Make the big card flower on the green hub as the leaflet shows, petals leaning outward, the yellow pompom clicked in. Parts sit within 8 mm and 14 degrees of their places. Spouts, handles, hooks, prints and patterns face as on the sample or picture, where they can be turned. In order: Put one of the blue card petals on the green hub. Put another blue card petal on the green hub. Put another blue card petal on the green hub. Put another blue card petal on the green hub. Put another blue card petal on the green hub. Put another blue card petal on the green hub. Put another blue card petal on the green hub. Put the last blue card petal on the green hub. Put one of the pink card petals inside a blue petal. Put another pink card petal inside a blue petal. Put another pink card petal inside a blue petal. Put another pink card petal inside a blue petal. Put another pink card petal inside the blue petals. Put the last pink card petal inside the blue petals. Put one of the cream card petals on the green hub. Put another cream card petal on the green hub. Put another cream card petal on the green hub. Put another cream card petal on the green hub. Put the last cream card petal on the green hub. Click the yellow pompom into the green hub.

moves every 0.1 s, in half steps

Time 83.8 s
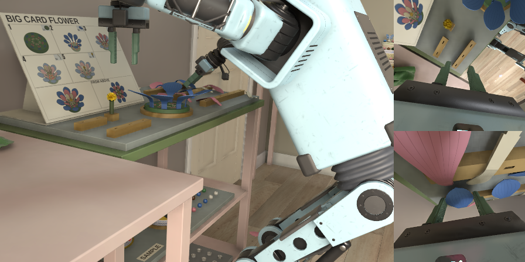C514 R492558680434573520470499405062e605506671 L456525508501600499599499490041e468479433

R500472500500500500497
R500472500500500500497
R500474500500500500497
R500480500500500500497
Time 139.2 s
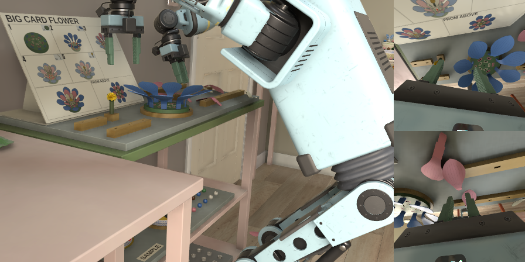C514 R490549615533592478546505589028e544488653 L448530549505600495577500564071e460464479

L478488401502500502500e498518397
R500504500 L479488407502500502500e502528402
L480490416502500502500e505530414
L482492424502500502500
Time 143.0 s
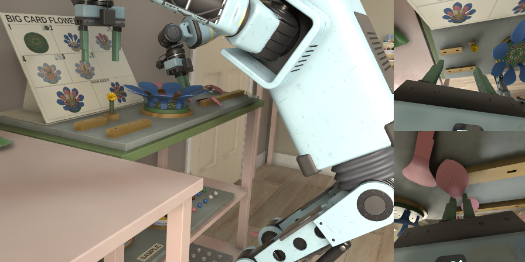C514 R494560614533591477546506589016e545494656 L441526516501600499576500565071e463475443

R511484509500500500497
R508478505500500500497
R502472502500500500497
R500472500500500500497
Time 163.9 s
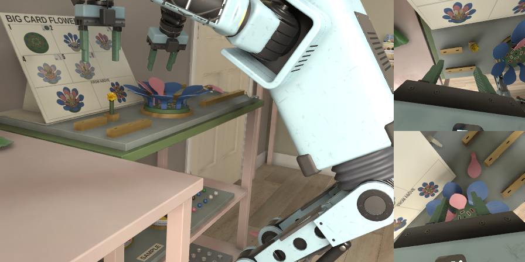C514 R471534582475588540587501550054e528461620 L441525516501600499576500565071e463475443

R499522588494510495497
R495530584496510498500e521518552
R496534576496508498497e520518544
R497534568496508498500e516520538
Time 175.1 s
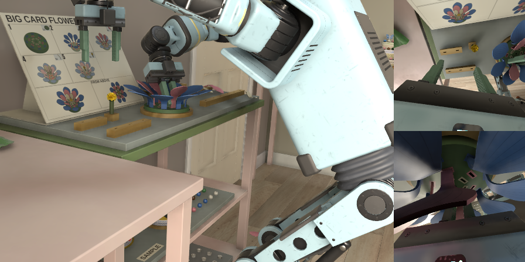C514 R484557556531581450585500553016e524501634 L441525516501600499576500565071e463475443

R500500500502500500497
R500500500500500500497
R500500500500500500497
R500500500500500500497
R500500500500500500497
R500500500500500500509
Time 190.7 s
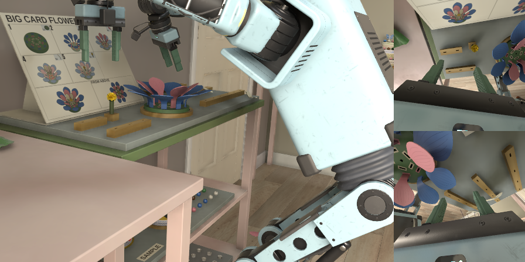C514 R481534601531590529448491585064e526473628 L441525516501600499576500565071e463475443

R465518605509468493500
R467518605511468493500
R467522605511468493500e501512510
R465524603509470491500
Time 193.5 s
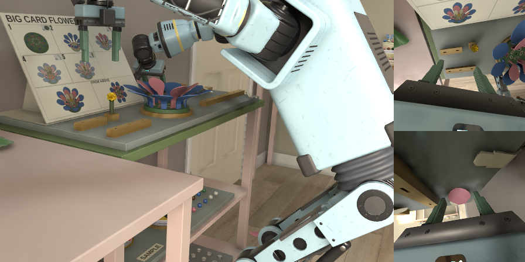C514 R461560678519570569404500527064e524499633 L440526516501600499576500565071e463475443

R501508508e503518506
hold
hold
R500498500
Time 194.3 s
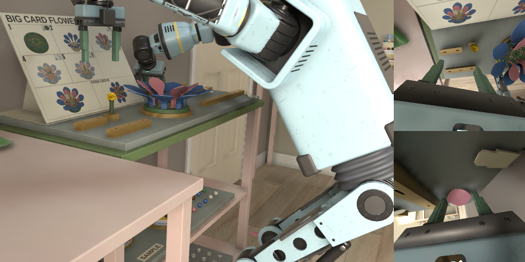C514 R461561679519570569404500527059e524502634 L441526516501600499576500565071e463475443

R500500500500500500497
R500500500500500500497
R500500500500500500497
R500500500500500500497
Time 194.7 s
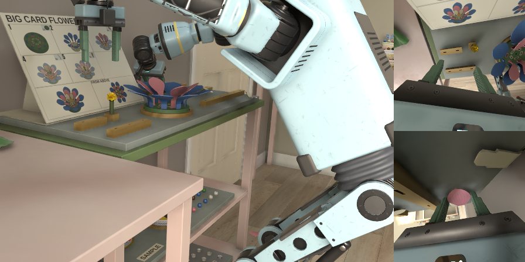C514 R461561679519570569404500527052e524502634 L441526516501600499576500565071e463475443

R500500500500500500497
R500500500500500500497
hold
R500500500500500500497
R498500502500500500497
R493498507500500500497
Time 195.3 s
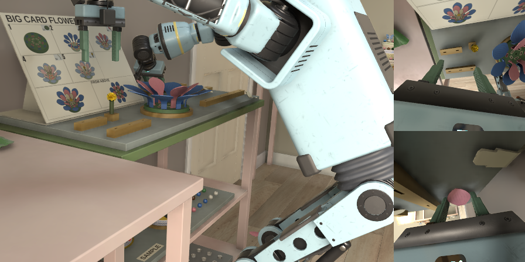C514 R460560679519570569404500527051e524502634 L441525516501600499576500565071e463475443

R491494509500500500497
R491488509500500500497
R491482509500500500497
R495476506500500500497
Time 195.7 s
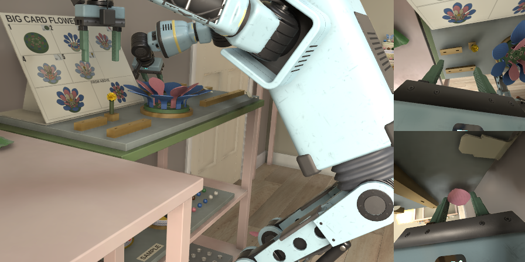C514 R459557681519570569404500527051e522503631 L441526516501600499576500565071e463475443

R498472502500500500497
R500472500502500500497
R500474500502500500497
R500478500500500500497
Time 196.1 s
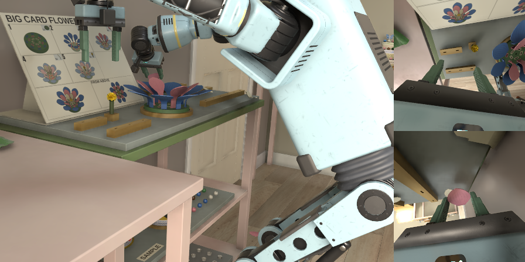C514 R459552681519570569404500527051e523500632 L441526516501600499576500565071e463475443

R500484500500500500497
R500492500500500500497
R500498500500500500497
R500500500500500500497
R500500500500500500497
R500500502500500500497
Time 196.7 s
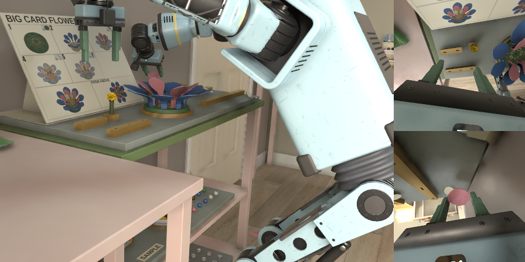C514 R459550681519570569404500527051e523498632 L441526516501600499576500565071e463475443

R500500502500500500497
R500500500500500500497
hold
R501492492498500502500
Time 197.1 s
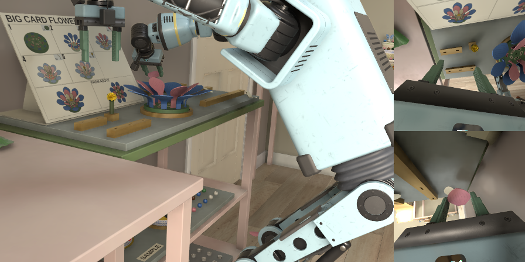C514 R459550681519570569404500527051e523498632 L440526516501600499576500565071e463475443

R502478482492500503500
R503466468487502505500
R505460452485502507500
R509458435485502507500e518448518
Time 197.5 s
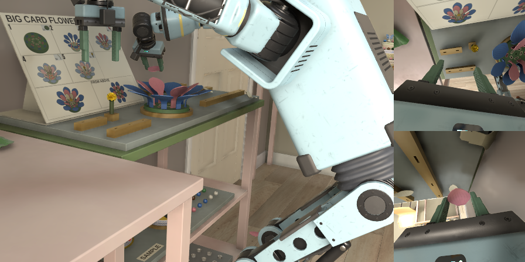C514 R459542673516577562404498528051e526492636 L440526516501600499576500565071e463475443

R508456418483504508500
R510458406481504508500
R510462401479504508500
R510462401481504508500
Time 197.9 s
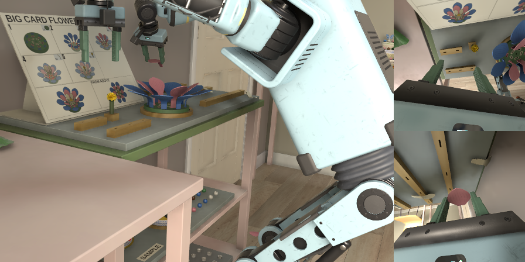C514 R461533652512585551405495530051e530482638 L441526516501600499576500565071e463474443

R510466401481504506497e508474497
R512470399481502506497e503472492
R513474395479502508500
R511474395479504508497
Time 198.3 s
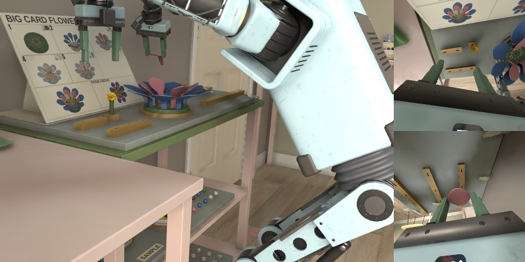C514 R464528633508591540406494532051e531477638 L441526516501600499576500565071e463475443

R511476397479504508497
R511480395479504506500e493488485
R511484393479504506497e492490483
R511486393479504508500e492490483
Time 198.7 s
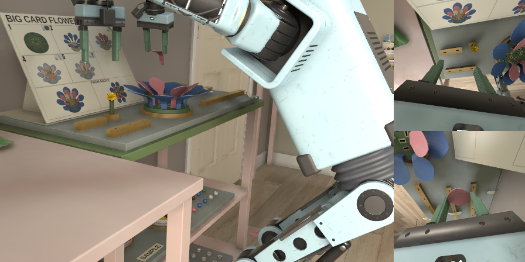C514 R466523610504597526407494536051e530474635 L441525516501600499576500565071e463475443

R511488395479504508497
R511488393479502508500
R511494393479502508497
R511498391477504508497
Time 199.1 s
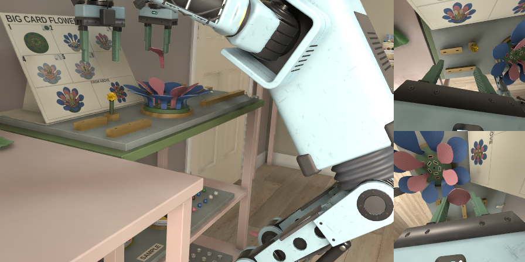C514 R469521583497600509408494539051e527474631 L441526516501600499576500565071e463475443

R511502393477504506497e484506476
R511508397477504506500e484506476
R510516403477504508500e484514480
R509524414479502508497e485522486
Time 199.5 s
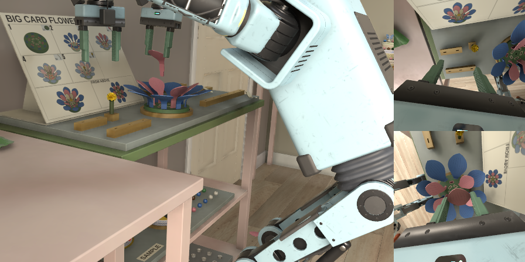C514 R471524561491599492410496543051e524476626 L441526516501600499576500565071e463475443

R507536428479502506497e488528495
R505542446481504506497
R504548464483504504500
R500546482488502503500
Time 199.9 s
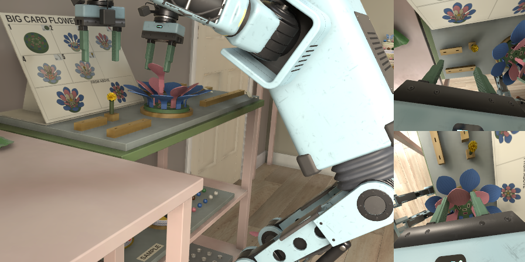C514 R472532550487597481411497545051e521483625 L441526516501600499576500565071e463475443

R498540496494500501500
R500534500
R500524500
R500516500
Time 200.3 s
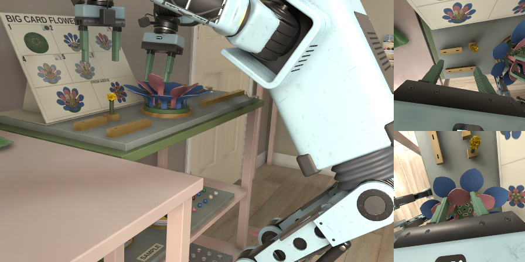C514 R471540550487597478411498545051e521488626 L441526516501600499576500565071e463475443

hold
R500504500
hold
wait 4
R500502502
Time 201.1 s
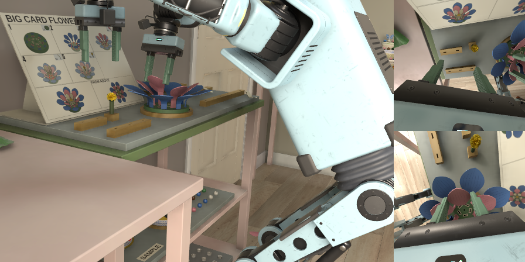C514 R471541550487597478411498545051e521488626 L441526516501600499576500565071e463475443

R500504502
R500506502
R500508500
R500508500
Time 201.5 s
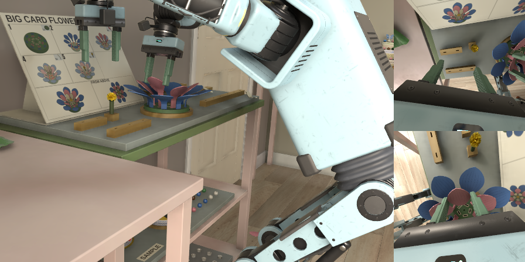C514 R471542550487597478411498545051e521489627 L441526516501600499576500565071e463475443

R500508500
R500508500
R500510498
R500512498502500498500
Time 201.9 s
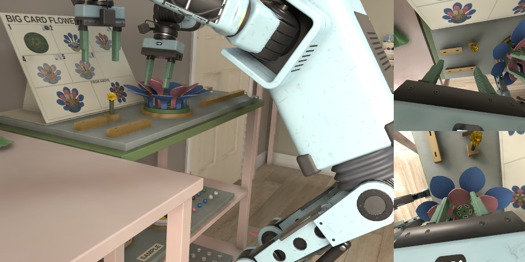C514 R471543550487597478411498545051e521490627 L441526516501600499576500565071e463475443

R500512498504500498500
R500514500
R500514500
R500510500
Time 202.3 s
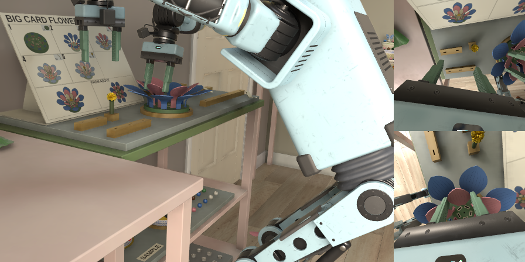C514 R471546550487597480411498545051e520491626 L441526516501600499576500565071e463475443

R500506500
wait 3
R500502502
hold
hold
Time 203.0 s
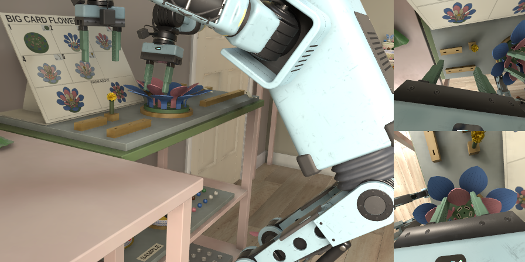C514 R471547550487597479411498545051e520491626 L441526516501600499576500565071e463475443

R500502502500500500510
R500502502500500500509
hold
hold
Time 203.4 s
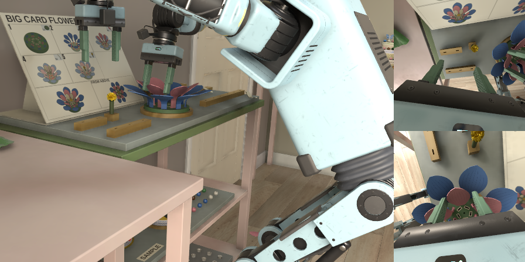C514 R471547550487597479411498545060e520492626 L441526516501600499576500565071e463475443

R500494498e499486494
R499482494e497482490
R497468492
R495458489
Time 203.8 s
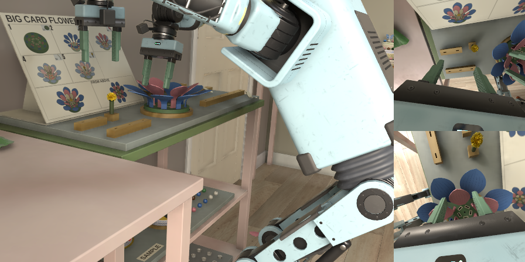C514 R471542549487597479411498545060e520489625 L441526516501600499576500565071e463474443

R502448502504500498500
R517444526506500497500
R533448552508500497500
R545460573509500495500e539470554
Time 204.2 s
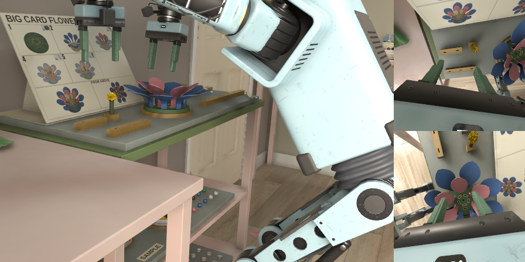C514 R476531556489598484411497545060e523482627 L441526516501600499576500565071e463474443

R550472583509500495500e546478563
R553482588509500495500e553482568
R553486588507500495500
R553490588507500495500
